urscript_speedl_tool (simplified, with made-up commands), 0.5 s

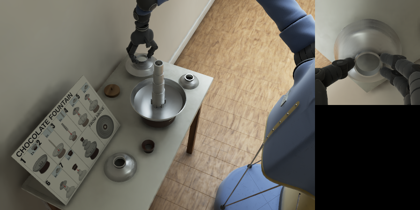R -68 1059 1185, -3 100 5, -94 -1 -35, 49, tips 0 -37 176, 15 34 178, -15 36 178. Base. Camera 1169, 1 77 63, 100 -1 0

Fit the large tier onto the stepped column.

speedl(in_tool([0.107, 0.009, -0.210, 0.00, 0.00, 0.00]), a=5)
rq_move(198)
set_thumb([0.000, 0.000, 0.000])
set_index([0.000, 0.000, 0.000])
set_middle([0.000, 0.000, 0.000])
set_base([0.000, 0.000, 0.000])
